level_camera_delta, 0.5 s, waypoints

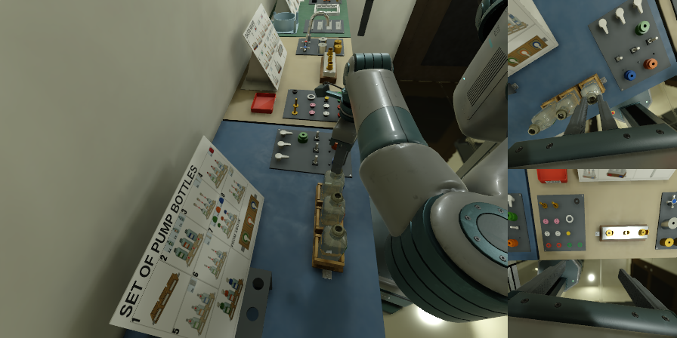R 412 386 1045, 0 100 0, 36 0 93, 128. L 196 497 419, 0 100 0, 54 0 84, 24. Base. Camera 662, -5 77 64, 100 7 0

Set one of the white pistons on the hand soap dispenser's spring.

R500500500500500500500 L494492548500492500500 B500500500
